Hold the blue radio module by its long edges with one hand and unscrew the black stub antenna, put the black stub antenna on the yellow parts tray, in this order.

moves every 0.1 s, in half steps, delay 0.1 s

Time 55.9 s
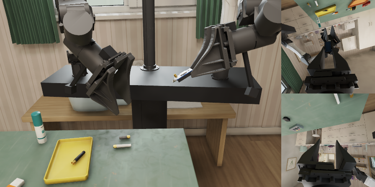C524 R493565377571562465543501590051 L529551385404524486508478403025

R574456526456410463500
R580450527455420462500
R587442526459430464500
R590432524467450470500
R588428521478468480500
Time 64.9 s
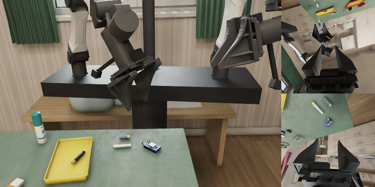C524 R500571390546578458564503577065 L544548387404526488507478403045

done
